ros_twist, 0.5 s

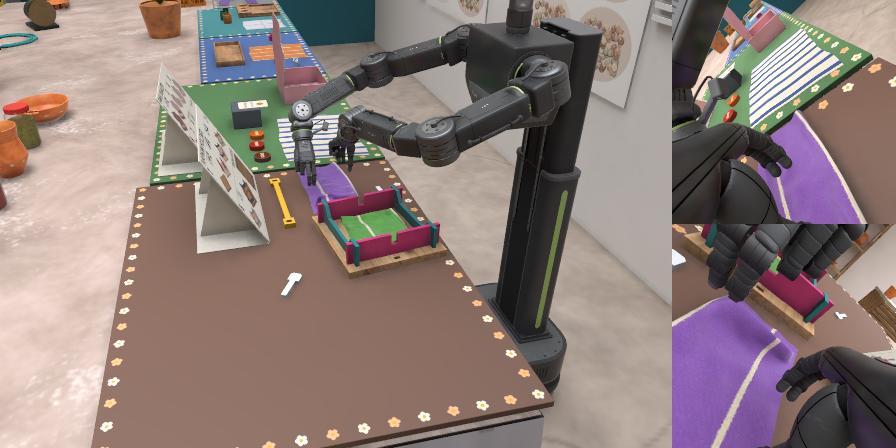R 605 -161 42, -1 1 -100, 8 100 1, 50, tips 12 8 104, 20 71 106, 5 71 105, -8 34 55, -18 33 50. L 504 -110 102, 0 -2 -100, -17 99 -2, 50, tips 13 -8 104, 20 -70 105, 5 -71 105, -8 -34 55, -18 -33 50. Base. Camera 872 1422 851, -18 -83 -52, -97 23 -2

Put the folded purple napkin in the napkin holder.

right_twist: {linear: {x: 0.000, y: -0.001, z: 0.000}, angular: {x: 0.00, y: 0.00, z: 0.00}}
right_gripper: {position: 0.051}
right_thumb: {thumb_x: 0.000, thumb_y: 0.000, thumb_z: 0.000}
right_index: {index_x: 0.000, index_y: 0.000, index_z: 0.000}
right_middle: {middle_x: 0.000, middle_y: 0.000, middle_z: 0.000}
right_ring: {ring_x: 0.000, ring_y: 0.000, ring_z: 0.000}
right_little: {little_x: 0.000, little_y: 0.000, little_z: 0.000}
left_twist: {linear: {x: 0.006, y: -0.069, z: -0.101}, angular: {x: 0.03, y: 0.02, z: -0.09}}
left_gripper: {position: 0.050}
left_thumb: {thumb_x: 0.000, thumb_y: 0.000, thumb_z: 0.000}
left_index: {index_x: 0.000, index_y: 0.000, index_z: 0.000}
left_middle: {middle_x: 0.000, middle_y: 0.000, middle_z: 0.000}
left_ring: {ring_x: 0.000, ring_y: 0.000, ring_z: 0.000}
left_little: {little_x: 0.000, little_y: 0.000, little_z: 0.000}
cmd_vel: {linear: {x: 0.000, y: 0.000}, angular: {z: 0.000}}
